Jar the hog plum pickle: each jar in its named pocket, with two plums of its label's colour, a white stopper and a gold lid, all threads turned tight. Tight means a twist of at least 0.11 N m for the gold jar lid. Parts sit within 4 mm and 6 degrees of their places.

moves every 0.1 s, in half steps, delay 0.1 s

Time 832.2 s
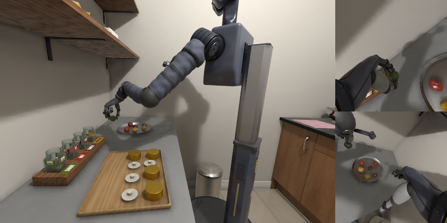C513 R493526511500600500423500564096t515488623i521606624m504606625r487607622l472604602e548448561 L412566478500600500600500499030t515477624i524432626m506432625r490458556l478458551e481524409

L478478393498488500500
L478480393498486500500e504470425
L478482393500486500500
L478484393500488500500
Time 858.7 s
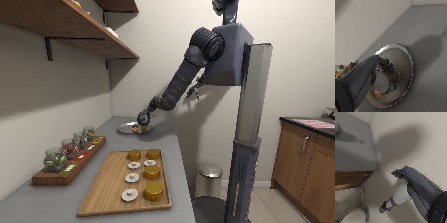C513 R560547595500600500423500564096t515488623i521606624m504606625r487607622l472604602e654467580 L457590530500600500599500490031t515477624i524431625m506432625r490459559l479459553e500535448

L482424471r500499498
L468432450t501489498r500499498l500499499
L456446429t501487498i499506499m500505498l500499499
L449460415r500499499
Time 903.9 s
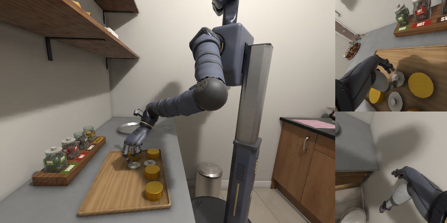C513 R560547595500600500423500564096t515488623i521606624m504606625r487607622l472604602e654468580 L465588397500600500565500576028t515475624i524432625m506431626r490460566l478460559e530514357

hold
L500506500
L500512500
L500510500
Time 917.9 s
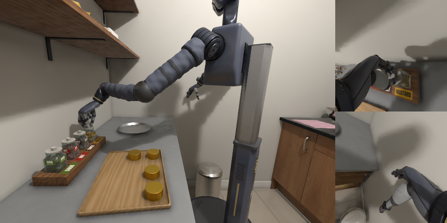C513 R561547595500600500423500564096t515488623i521606624m504606625r487607622l472604602e654468580 L392569448500600500583500556011t516467624i524440625m507441625r490457556l478458551e476519411

L502496498t500508500i500492500m500490500r500501502l500501501
L511476488t500518500i500484500m500483500r500504504l501503503
L526458475500498500500t500522500i500479500m500478500r500501505l500501504
L549464453500490500500t500524500i500475500m500477500r500501503l501501503
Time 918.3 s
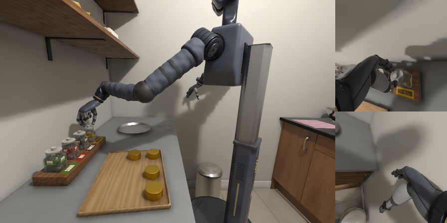C513 R560547595500600500423500564096t515488623i521606624m504606625r487607622l472604602e654468580 L395564446500600500582500557043t516482625i524425626m507425626r490460559l478461553e477518406

L572480434500480500500i500484500m500483500r499499505l500499504
L582492424500472500500l501501505
L582500422500470498500e543500423
L582504424500472498500i500499500r500500502e545494426
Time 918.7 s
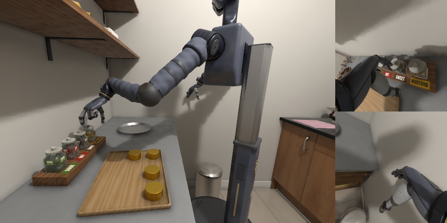C513 R560547595500600500423500564096t515488623i521606624m504606625r487607622l472604602e654467580 L411562430499600500571500570075t515498625i524409626m507408626r490459564l479461559e485519389

L582506424500472498500e548494429
L584508424500470498500r500501501
L582510422500470498500r500501501
L582512422498472498500
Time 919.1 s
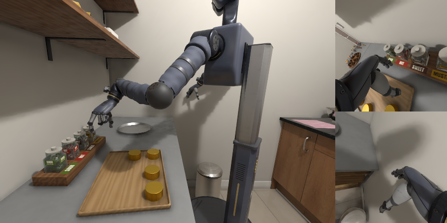C513 R560547595500600500423500564096t515488623i521606624m504606625r487607622l472604602e654467580 L429563414500600501555500583075t515499625i524408626m507408626r490459565l479461559e497518375

L582512422498472500500
L584514422498470500500e572494450
L584516422500470498500e577494455
L582518424500470498500e582498463
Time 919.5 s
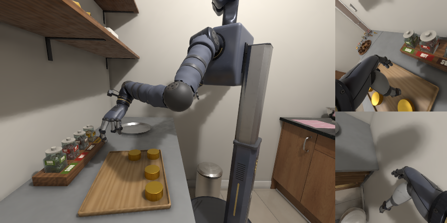C513 R560547595500600500423500564096t515488623i521606624m504606625r487607622l472604602e654467580 L446566398500600501536500593075t515499625i524408626m507408626r490460566l479461559e513517364

L582520426498472500500e586498470
L580520425498472500500e589496474
L580522425498472500500e591494479
L582524426500472500500e591492485
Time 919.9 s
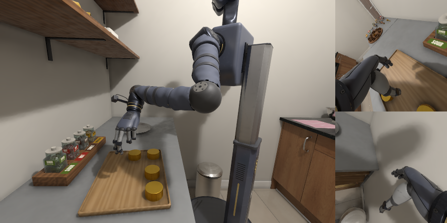C513 R560547595500600500423500564096t515488623i521606624m504606625r487607622l472604602e654467580 L464570381500600500516500599075t515499625i524408626m507408626r490460566l479461559e532516358

L582526426500472500500e590488491
L579530427500472500500e586488498
L575534430498474500500e579488503
L567538439498484500500e569484503
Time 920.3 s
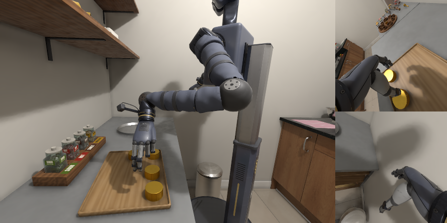C513 R561547595500600500423500564096t515488623i521606624m504606625r487607622l472604602e654467580 L481577366500600500496500600075t515499625i524408626m507408626r490460566l479461559e551514357

L556540449e557480500
L539540463e538490504
L523536478e526508514
L510522492e514512513
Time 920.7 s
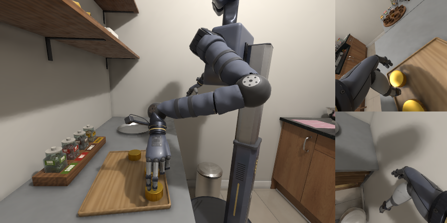C513 R561547595500600500423500564096t515488623i521606624m504606625r487607622l472604602e654467580 L490585357500600500493500600075t515499625i524408626m507408626r490460566l479461559e561512358

L502508498
hold
hold
L500506500
L500512500500498498500
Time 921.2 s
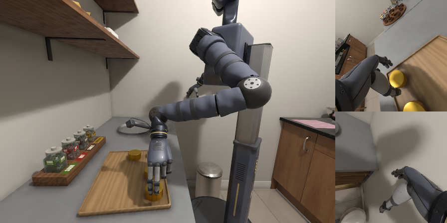C513 R560547595500600500423500564096t515488623i521606624m504606625r487607622l472604602e654467580 L490586357500600500493500600075t515499625i524408626m507408626r490460566l479461559e562513359

hold
L498502500500500500500
L500500500
hold
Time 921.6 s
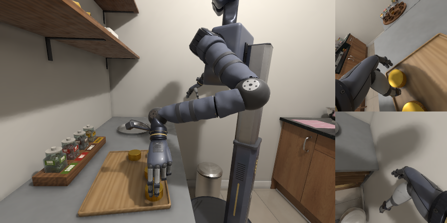C513 R560547595500600500423500564096t515488623i521606624m504606625r487607622l472604602e654467580 L490588357500600500493500600075t515499625i524408626m507408626r490460566l479461559e561514359

L500504500t500496500i500503500m500504500
L500520500i500504500
L500534500t499496500i500504500m500505500
L500532500t499496500i500504500m500505500
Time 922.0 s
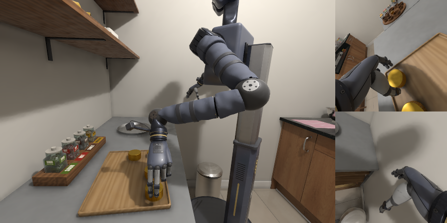C513 R561547595500600500423500564096t515488623i521606624m504606625r487607622l472604602e654467580 L490590357500600500493500600069t516496625i524411626m507411626r490460566l479461559e561515360

L500520500t500496500i500504500m500505500
Lt500496500i500504500m500505500
Lt500496500i500504500m500505500
L500500500t500496500i500504500m500505500
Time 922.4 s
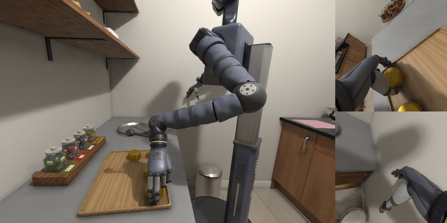C513 R560547595500600500423500564096t515488623i521606624m504606625r487607622l472604602e654467580 L490594357500600500493500600060t515491625i524416626m507417626r490460566l479461559e561516361

Lt500496500i500505500m500506500
Lt500501500i500505500m500501500
Li500505500
L500496500t500495500i500501500m500503499
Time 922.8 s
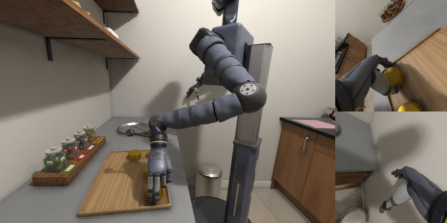C513 R560547595500600500423500564096t515488623i521606624m504606625r487607622l472604602e654467580 L490594357500600500493500600056t515491625i524420626m507420626r490460566l479461559e561516361

L494478501t501485499i499504499m500507498r500500498l500499498
L485456503t501477497i499508499m499511497r500500497l501500497e493486486
L461442510500506500500t501477496i499510498m499511497e474486480
L435438519500512500500t501477496i499511498m500513497r500500497l501500497e451492481
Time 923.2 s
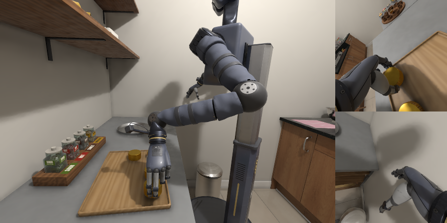C513 R561547595500600500423500564096t515488623i521606624m504606625r487607622l472604602e654467580 L488588357500600500493500600052t515488624i524421625m506421625r490460564l479461557e558514359

L415442523500516500500i499512498m500513497r500500497e432498483
L407450525500516500500l500500498e423500487
L405456524500518500500i499511499r500500497l500500498e416502492
L403460524500518500500e413498495
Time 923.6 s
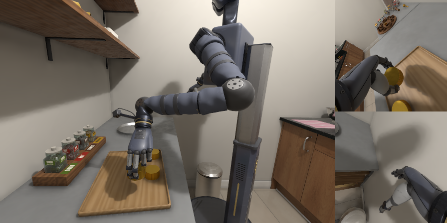C513 R560547595500600500423500564096t515488623i521606624m504606625r487607622l472604602e654467580 L470576362500600500505500600052t515489624i524421625m506422625r490460561l479461555e542514356

L402464526500518500500r500499497l500499498e412496501
L402466528500518500500e411492505
L402468528498518502500e410490509
L400470527493516505500r500499498l500499499e411486513
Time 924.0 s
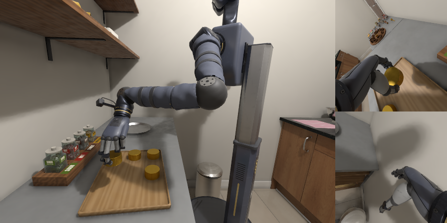C513 R560547595500600500423500564096t515488623i521606624m504606625r487607622l472604602e654467580 L449568368500600499518501598052t515488624i524421625m506422625r490459558l478460553e523513357

L399472529490516506500e410482517
L399474529489518506500
L399478529487518505500r500498499l500499499
L399480529487518505500
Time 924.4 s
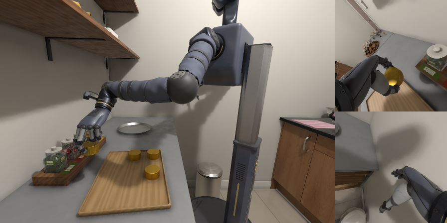C513 R560547595500600500423500564096t515488623i521606624m504606625r487607622l472604602e654468580 L427563374497600492531509595052t515488624i524421625m506422625r490458556l478459552e503509362

L399484529487518505500
L401488530489516506500
L411496526489510504500
L424504522491506504500
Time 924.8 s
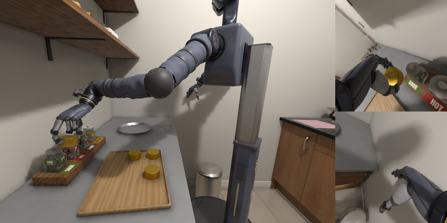C513 R560547595500600500423500564096t515488623i521606624m504606625r487607622l472604602e654468580 L405559380492598483541519589052t515488624i524421625m506422625r490457556l478458551e488509373

L447516519
L468524514
L489520506
L498508502
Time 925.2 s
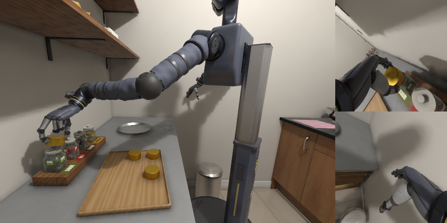C513 R560547595500600500423500564096t515488623i521606624m504606625r487607622l472604602e654468580 L394562383491597480542522588052t515488624i524421625m506422625r490457556l478458551e484512382

hold
hold
L500512502498500502500
L500524502496500501500
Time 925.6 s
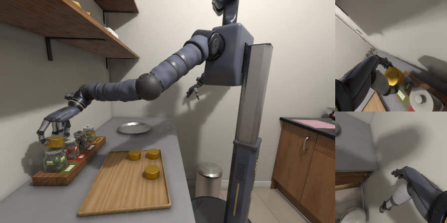C513 R560547595500600500423500564096t515488623i521606624m504606625r487607622l472604602e654467580 L394563383490597480542523588052t515488624i524421625m506422625r490457556l478458551e484512382

L500522500
L497510495
L496506491504500499500
L496504489509500496500
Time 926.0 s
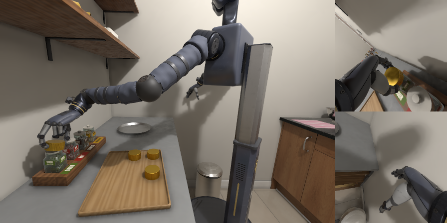C513 R560547595500600500423500564096t515488623i521606624m504606625r487607622l472604602e654468580 L394567382490597478542524587052t515488624i524421625m506422625r490457556l478458551e483513384

L497504487514500493500
L494506489521500490500
L495510493523500489500t500477497
L497510495521500490500
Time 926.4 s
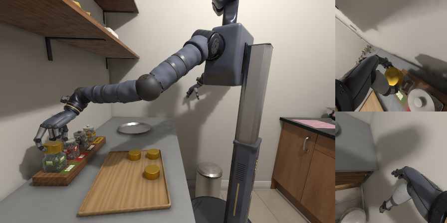C513 R560547595500600500423500564096t515488623i521606624m504606625r487607622l472604602e654467580 L393568380496599490543510590052t515489624i524422625m506422625r490457556l478458551e483512383

L500508498513500495500
L502504500
hold
hold
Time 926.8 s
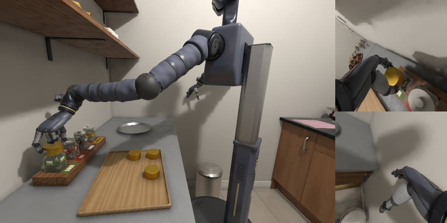C513 R561547595500600500423500564096t515488623i521606624m504606625r487607622l472604602e654467580 L393569380500600499543501590052t514489624i524422625m506422625r490457556l478458551e482511383

hold
L500504500500526498500t501474496i499512498e515486470
L500504500502556498500m500513497
L502504498502576498500
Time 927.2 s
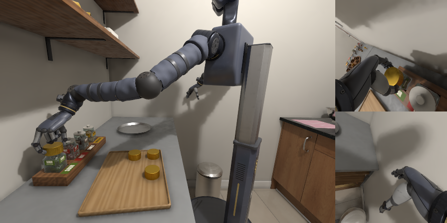C513 R560547596500600500423500564096t515488623i521606624m504606625r487607622l472604602e654467580 L393570380500600499560501580052t514489624i524422625m506422625r490457556l478458551e485509377

L502504500502586500500
L500504500500590500500
L500504500500590500500
L500504500500582500500
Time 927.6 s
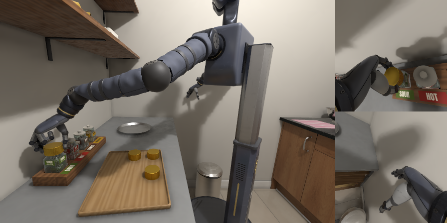C513 R561547595500600500423500564096t515488623i521606624m504606625r487607622l472604602e654467580 L393570381500600500596500528052t514489624i524422625m506422625r490457556l478458551e491500365

L502504500500572500500
L500504498500566500500e493474492
L500504498500562500500
L500504498500558500500
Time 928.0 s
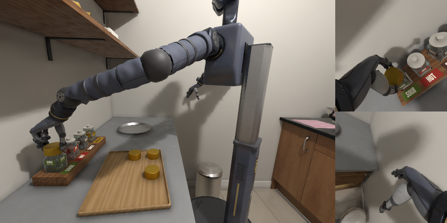C513 R561547595500600500423500564096t515488623i521606624m504606625r487607622l472604602e654467580 L393570381500600499598500478052t514489624i524422625m506422625r490457556l478458551e490495363

L500504498502558500500
L500504498500560500500
L500504500500560500500
L502504502500540500500
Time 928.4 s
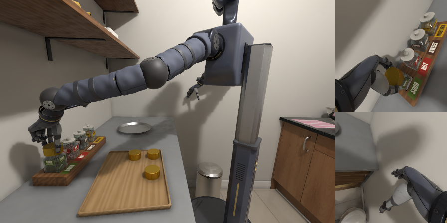C513 R561547595500600500423500564096t515488623i521606624m504606625r487607622l472604602e654467580 L393570381500600500580500440052t515489624i524422625m506422625r490457556l478458551e486501370

hold
L500502498500502498500
Lt502474495
hold
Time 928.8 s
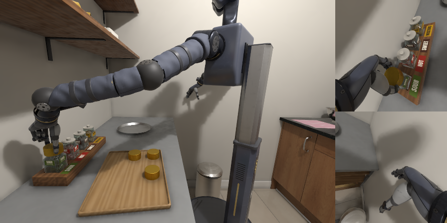C513 R561547595500600500423500564096t515488623i521606624m504606625r487607622l472604602e654467580 L393570381500600500576500434052t515489624i524422625m506422625r490457556l478458551e485502372

Lt502480498i499509499m500510498
L500502500500502500500t500493500i500503500m500503500
L500502498500504500500t500501500i500499500m500499500
L500504498500500500500t500502500i500498500m500498500
L500504498500492500500t500503500i500497500m500497500
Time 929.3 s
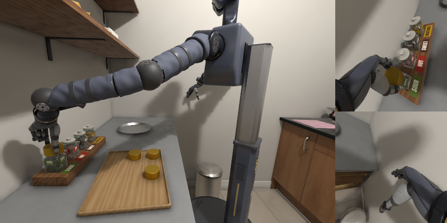C513 R561547595500600500423500564096t515488623i521606624m504606625r487607622l472604602e654467580 L393570381500600500574500433055t515490624i524420625m506420626r490457556l478458551e484502373

L500502498500470500500t500504500i500496500m500496500
L498498498500448500500t500504500i500493500m500493500r500502504l501502504
L500498500500442500500t500502500i500495500m500495500l500501503
L502498502500442500500r500502507l501502506
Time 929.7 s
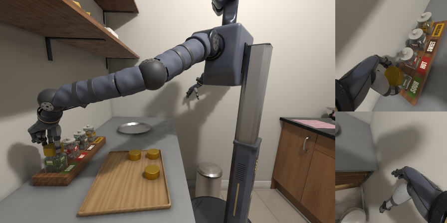C513 R560547595500600500423500564096t515488623i521606624m504606625r487607622l472604602e654467580 L393570380500600500589500455064t515494624i524414625m506415625r490458558l478459553e490499366

L502500502500442500500t500499500r500500504l500501503e509472479
L499500504502440500500r500500504l500500503e512502492
L498500502502438500500l500500502e515538507
L500500498500434500500r500500502e512552519
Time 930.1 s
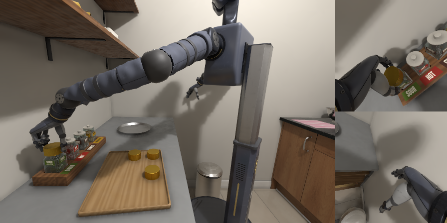C513 R560547595500600500423500564096t515488623i521606624m504606625r487607622l472604602e654467580 L393570381500600500600500497065t515494624i524413625m506413625r490459563l478460557e492499364

L500498498500422500500r500500502
L498498498500412500500l501500501
L498500500498408500500r500501501
L498500500498410500500r500501501
